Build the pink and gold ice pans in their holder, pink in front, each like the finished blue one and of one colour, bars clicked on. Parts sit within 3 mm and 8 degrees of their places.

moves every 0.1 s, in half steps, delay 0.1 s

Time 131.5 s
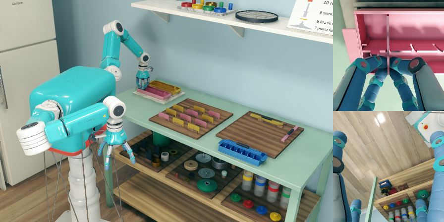C526 R455702554500600500535499594126t500427623i572500623m500572623r428500623e393662518 L466742819499600500599501511005t500509623i509500623m500491623r491500623e426638787

L502460496497502499500t500506500i506500500m500493500r493500500
L504456488497506499500e477488488
L514462473500514500500m500498500r497500500e481488488
L526476454500526500500r499500500
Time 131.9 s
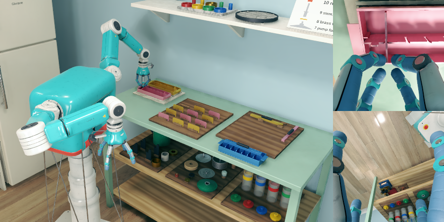C526 R455703554500600500535499594126t500427623i572500623m500572623r428500623e393662518 L467733818500600499600500508018t500515623i515500623m500484623r484500623e421635784

L534488440500534500500
L538496435500536500500
L538498435500536500500
L538498435500536500500
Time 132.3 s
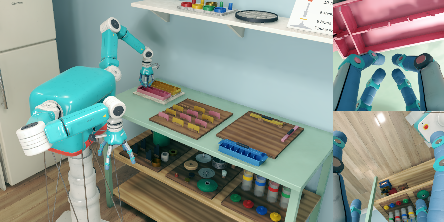C526 R455702554500600500535499594126t500427623i572500623m500572623r428500623e393662518 L475731805499600500598501482018t500516623i516500623m500484623r484500623e423633783

L537498436499534498500
L536500435499534498500
L537500436500536500500
L537498436500536500500
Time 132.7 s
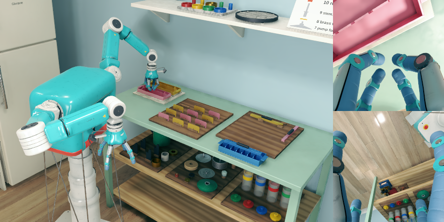C526 R455702554500600500535499594126t500427623i572500623m500572623r428500623e393662518 L483731790500600500590500457018t500516623i516500623m500484623r484500623e427634784

L537498434497536499500
L536498435497536499500
L534498436500536500500
L533498434500536500500
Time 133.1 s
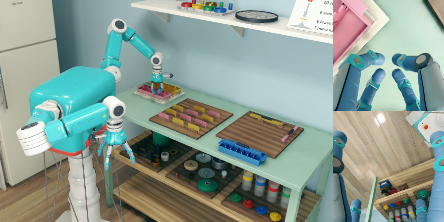C526 R455702554500600500535499594126t500427623i572500623m500572623r428500623e393662518 L491731776499600500575500433018t500516623i516500623m500484623r484500623e434638786

L530498433500536500500
L527498433499536498500
L525498432499534498500
L522498431500534500500
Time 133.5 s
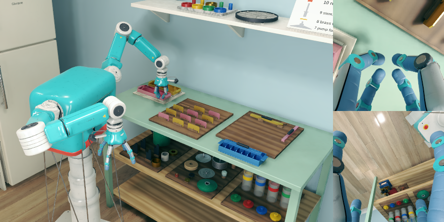C526 R455702554500600500535499594126t500427623i572500623m500572623r428500623e393662518 L497731763500600500556500417018t500516623i516500623m500484623r484500623e440642788

L515498428500536500500
L506498424499536498500
L493500422499536498500
L479508417498536501500
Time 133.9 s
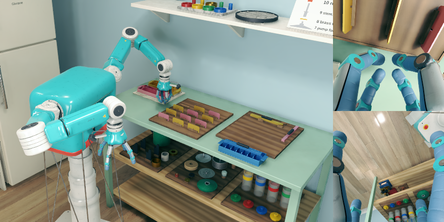C526 R455702554500600500535499594126t500427623i572500623m500572623r428500623e393662518 L501732745500600500529500404018t500516623i516500623m500484623r484500623e453653791

L474520429498528501500
L481532456500518500500
L489530478500508500500
L496516493
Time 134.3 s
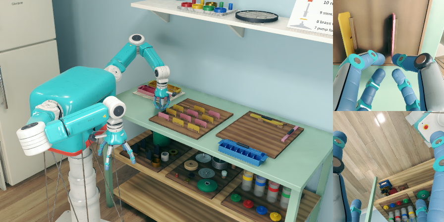C526 R455703554500600501535499594126t500427623i572500623m500572623r428500623e393662518 L497737732500600500511500401018t500516623i516500623m500484623r484500623e461662791

L497502499
L498498501
hold
L499506503t500496500i496500500m500504500r504500500
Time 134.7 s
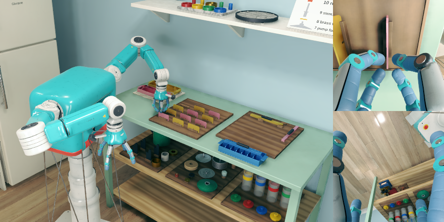C526 R455702554500600500535499594126t500427623i572500623m500572623r428500623e393662518 L497738732500600500511500401018t500516623i516500623m500484623r484500623e461662791

L499520503
L499524503t500496500i496500500m500504500r504500500
L499514503t500496500i495500500m500505500r504500500
L498506501t500496500r504500500
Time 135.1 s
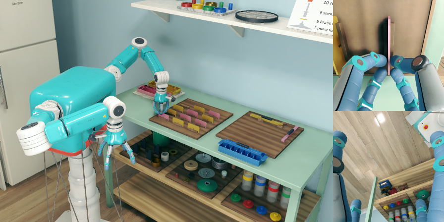C526 R455702554500600500535499594126t500427623i572500623m500572623r428500623e393662518 L497743732500600500511500401009t500511623i512500623m500489623r488500623e462664791

L499500498t500496500i495500500m500505500r504500500
Lt500501500i495500500m500503500r505500500
Li500500499m500500499r503500500
Lt500492495i489500493m500511493r511500493
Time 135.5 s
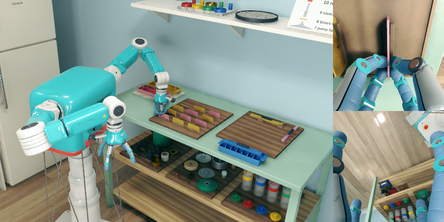C526 R455702554500600501535499594126t500427623i572500623m500572623r428500623e393662518 L497743732500600500511500401007t500511623i509500624m500491624r491500624e463665791

Lt500483490i479500485m500522485r521500485
L498494501t500478486i471500477m500530477r529500476
L498482501t500481487
L500462500r527500478
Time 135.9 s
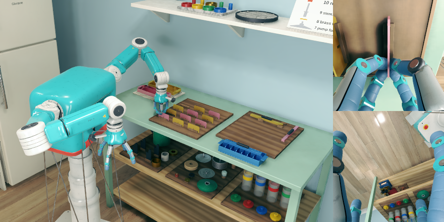C526 R455702554500600500535499594126t500427623i572500623m500572623r428500623e393662518 L497742732500600500511500401001t500507622i507500622m500493622r493500622e462664791

L502446503
L504434511500496500500
L514438527500488500500
L527456554500478500500
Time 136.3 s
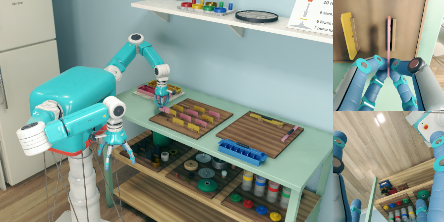C526 R455702554500600500535499594126t500427623i572500623m500572623r428500623e393662518 L498731734500600500513500401001t500507622i507500622m500493622r493500622e458658791

L530476573500468500500
L516490577500464500500e456466501
L499496573500464500500
L489498567500464500500
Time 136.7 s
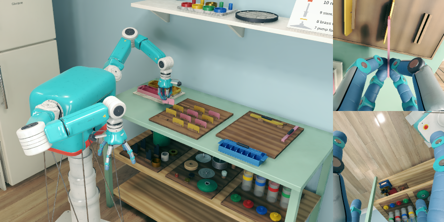C526 R455702554500600501535499594126t500427623i572500623m500572623r428500623e393662518 L502726751500600500539500408001t500507622i507500622m500493622r493500622e447648790

L482498567502464499500
L479498566502464499500
L476498565500464500500
L473498565500466500500
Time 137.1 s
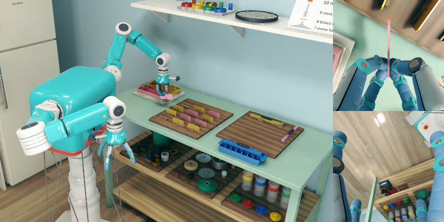C526 R455703554500600501535499594126t500427623i572500623m500572623r428500623e393662518 L498726765500600500563500422001t500507622i507500622m500493622r493500622e437640788

L471498564501466502500
L470498562501464502500
L470496562502464499500
L468496563502464499500
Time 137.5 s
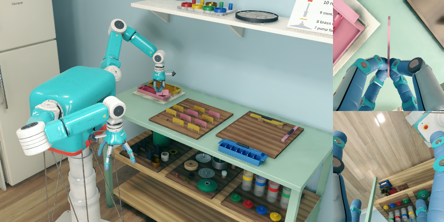C526 R455702554500600501535499594126t500427623i572500623m500572623r428500623e393662518 L492727777500600500580500439001t500507622i507500622m500493622r493500622e431637786

L468498563500464500500i473499479m500528477r527499479
L468498563500464500500
L468498563501466502500t500481487i473499479r527499479
L467498562501466502500i473499479r527499479
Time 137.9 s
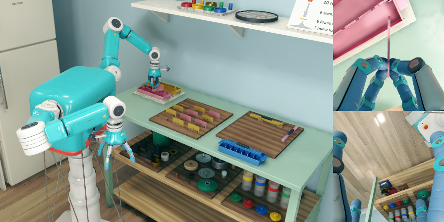C526 R455702554500600501535499594126t500427623i572500623m500572623r428500623e393662518 L484726793500600500594500466001t500507622i507500622m500493622r493500622e425633783

L470498562500464500500i473499479r527499479e484502500
L468498563502464499500i473499479r527499479
L468498563502464499500i473498479r527498479
L467502562500464500500i473498479r527498479
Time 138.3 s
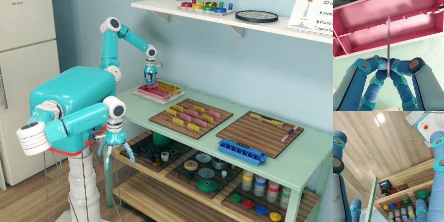C526 R455702554500600500535499594126t500427623i572500623m500572623r428500623e393662518 L478727805500600500599500490001t500507622i507500622m500493622r493500622e422633783

L473512553500470500500i473498479r527498479
L481522539500480500500i473498479r526498479
L487522522501488502500i473498479r526498479
L495512508i473498479r526498479
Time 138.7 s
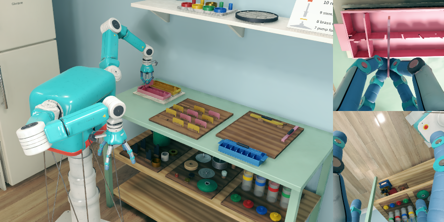C526 R455702554500600500535499594126t500427623i572500623m500572623r428500623e393662518 L473730815500600500600500510000t500507622i507500622m500493622r493500622e423634784

Li473498479r526498479
Li473498479r526498479
Li473498479r526498479
L498502501i473498479r526498479
L497510499499500498500i473498479r526498479
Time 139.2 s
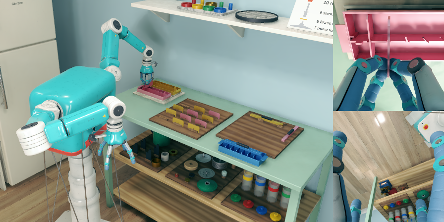C526 R455702554500600500535499594126t500427623i572500623m500572623r428500623e393662518 L472732816499600500599501511000t500507622i507500622m500493622r493500622e424635785

L499518498i473498479r526498479
L500522500i473498479r526498479
L498524501i473498479r526498479
L498526501i473498479r526498479
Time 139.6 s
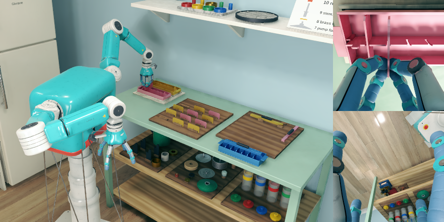C526 R455702554500600500535499594126t500427623i572500623m500572623r428500623e393662518 L473737815500600500599500511000t500507622i507500622m500493622r493500622e426637786

L498526501t500481486i473497479r526497479
L500520500i473497479r526497479
L500512500i473497479r526497479
Li473497479r526497480
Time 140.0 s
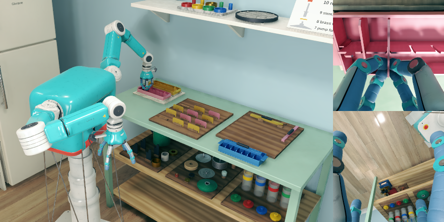C526 R455702554500600500535499594126t500427623i572500623m500572623r428500623e393662518 L473741816500600500599500511000t500507622i507500622m500493622r493500622e428639787

Li473497479r526497480
Li473497479r526497479
Li473497479r526497479
Lt500489493i484498490m500517489r516498490
L500500500t500499499i498500499m500502499r502500499
Lt500501500i501500500m500499500r499500500
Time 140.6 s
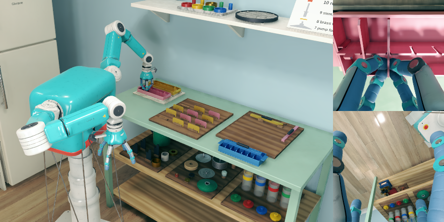C526 R455702554500600500535499594126t500427623i572500623m500572623r428500623e393662518 L473742815500600500599500511002t500508622i508500622m500492622r492500622e428639787

L498498501t500502500i502500500m500497500r497500500
L498488501t500503499i503500499m500497499r497500499
L500474500t500503499i503500499m500496499r496500499
L502462496498498501500t500503500i503500500
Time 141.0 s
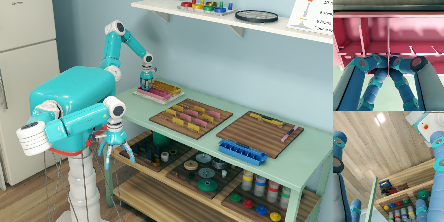C526 R455702554500600500535499594126t500427623i572500623m500572623r428500623e393662518 L473740816500600500599500511009t500511621i511500622m500489622r489500622e427638787

L508454490500494500500i502500500m500498500
L522460478500486500500t500502501i503500501m500498501r498500501
L540474458500474500500t500502501m500498501r498500501e509490492
L554488442500466500500t500502501i503500501m500498501r498500501
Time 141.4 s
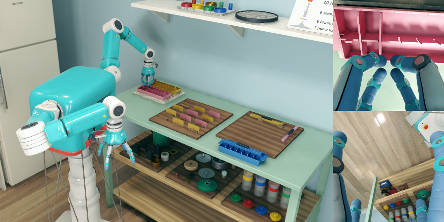C526 R455702554500600500535499594126t500427623i572500623m500572623r428500623e393662518 L478732810500600500598500522014t500513622i514500622m500487622r486500622e427635784

L558496437500466500500t500502501m500498501r498500501
L557498436500464500500
L558500437500464500500
L558500437500464500500
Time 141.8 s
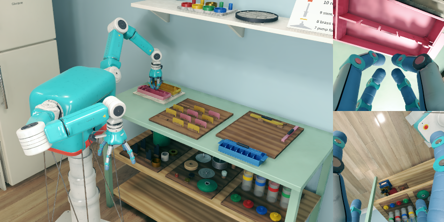C526 R455702554500600500535499594126t500427623i572500623m500572623r428500623e393662518 L489731798500600500590500544017t500515623i515500623m500485623r485500623e433634783

L558498437499464498500
L558498437499464498500
L556498438500464500500
L556498438498462501500
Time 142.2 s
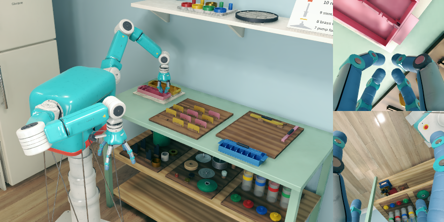C526 R455702554501600500535499594126t500427623i572500623m500572623r428500623e393662518 L502732784500600500575500566017t500515623i515500623m500485623r485500623e442636783

L558498437500462500500
L558498437500464500500e541554522
L558498437499464498500
L558498437499464498500
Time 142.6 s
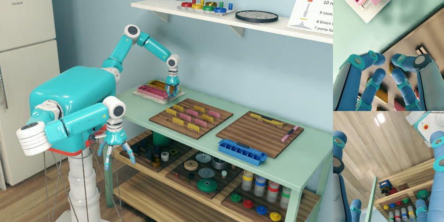C526 R455702554500600500535499594126t500427623i572500623m500572623r428500623e393662518 L517731769500600500551500586017t500515623i515500623m500485623r485500623e454649788

L556498438500464500500
L558498437500464500500
L560498436500464500500
L559498435500464500500
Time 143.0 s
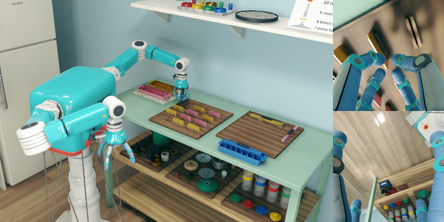C526 R455702554500600500535499594126t500427623i572500623m500572623r428500623e393662518 L530731755500600500526500597017t500515623i515500623m500485623r485500623e467675791

L556498434500464500500
L555502437502464499500
L556510438502464499500
L547520446500470500500
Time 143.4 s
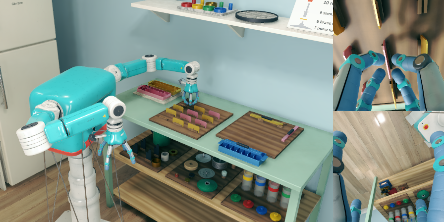C526 R455702554501600500535499594126t500427623i572500623m500572623r428500623e393662518 L541732743500600500502500600017t500515623i515500623m500485623r485500623e478686783

L529532466500482500500
L511532487500492500500
L502516496
hold
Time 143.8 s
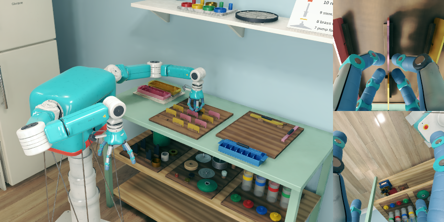C526 R455702554500600500535499594126t500427623i572500623m500572623r428500623e393662518 L547739737499600500489500599017t500515623i515500623m500485623r485500623e486693775

L498498501
hold
L498502501t500495500i495500500m500505500r505500500
L501514497
L501522497t500495500m500505500r505500500
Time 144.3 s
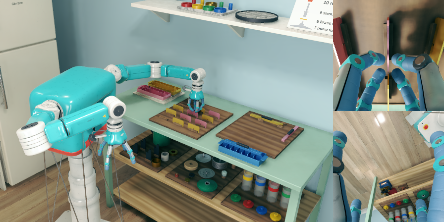C526 R455702554500600501535499594126t500427623i572500623m500572623r428500623e393662518 L547739736500600500490500599014t500513623i514500623m500486623r486500623e486694774

L500516500t500495500i495500500m500505500r505500500
Lt500495500i495500500m500505500r505500500
Lt500498500i495500500m500504500r506500500
Lt500496498i494500497m500506497r506500497
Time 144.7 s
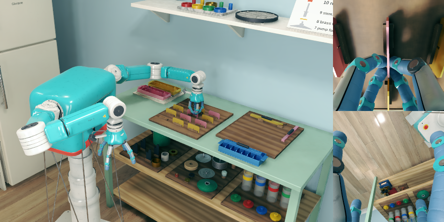C526 R455702554500600501535499594126t500427623i572500623m500572623r428500623e393662518 L547743736500600500490500599005t500509624i510500624m500490624r491500624e486695774

Lt500488492i483500488m500518488r518500488
Lt500480486i473500479m500528478r527500478
Lt500479484i471500476m500529475r529500475
L500494500t500480485i473500478m500528477r528500477
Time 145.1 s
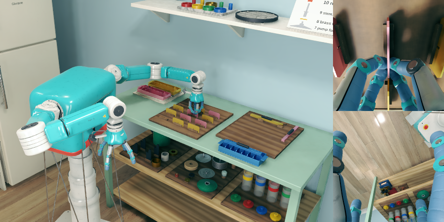C526 R455703554500600501535499594126t500427623i572500623m500572623r428500623e393662518 L547743736500600500490500599001t500507623i508500622m500493623r493500623e486695774

L500482500
L498464501t500481486
L495446503
L490434511500504500500
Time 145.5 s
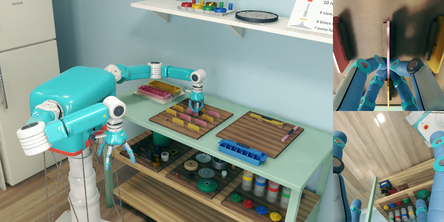C526 R455703554500600501535499594126t500427623i572500623m500572623r428500623e393662518 L547738736500600500490500599000t500506622i507500622m500493622r493500622e486692775

L478438522499514498500
L462458541500526500500
L449478556500532500500
L445490561500534500500
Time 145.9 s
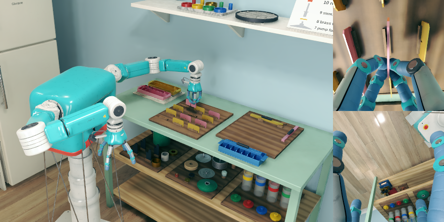C526 R455703554500600501535499594126t500427623i572500623m500572623r428500623e393662518 L541727743500600500504500600000t500506622i507500622m500493622r493500622e479684783

L445494561500534500500
L445496561498536501500
L445498561498536501500
L444498559500534500500
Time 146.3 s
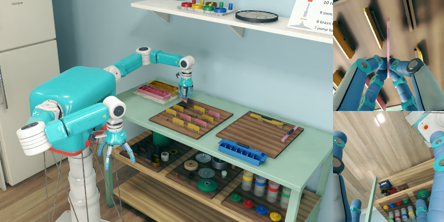C526 R455703554500600501535499594126t500427623i572500623m500572623r428500623e393662518 L531727754500600500527500596000t500506622i507500622m500493622r493500622e468675790

L443496557500536500500
L446496558500536500500e447374466
L447494560500536500500e454408469
L446494562500536500500e453436477
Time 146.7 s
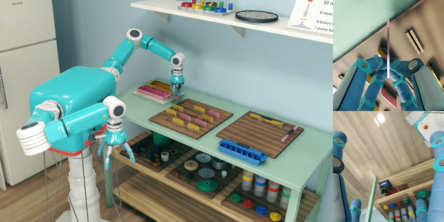C526 R455703554500600501535499594126t500427623i572500623m500572623r428500623e393662518 L519727767500600500552500586000t500506622i507500622m500493622r493500622e454648787

L446496562500534500500
L444498559500536500500
L445496561500536500500
L445498561500536500500
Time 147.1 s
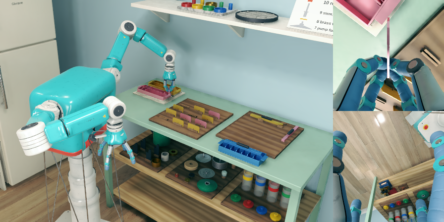C526 R455702554500600501535499594126t500427623i572500623m500572623r428500623e393662518 L507727780500600500572500569000t500506622i507500622m500493622r493500622e445637783

L446498558500536500500
L446498558500536500500
L446496558500536500500
L445496561503536501500
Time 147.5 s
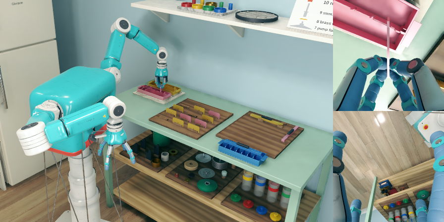C526 R455702554500600501535499594126t500427623i572500623m500572623r428500623e393662518 L494727794500600499589500545000t500506622i507500622m500493622r493500622e434633782

L445498561503536501500
L446504558500536500500
L454510551500532500500
L468522536500522500500
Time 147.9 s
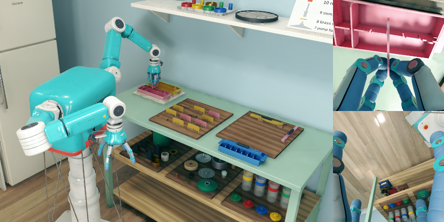C526 R455702554500600501535499594126t500427623i572500623m500572623r428500623e393662518 L483727806500600500597500523000t500506622i507500622m500493622r493500622e428633783

L482522520501512502500
L492512507501506502500
hold
hold
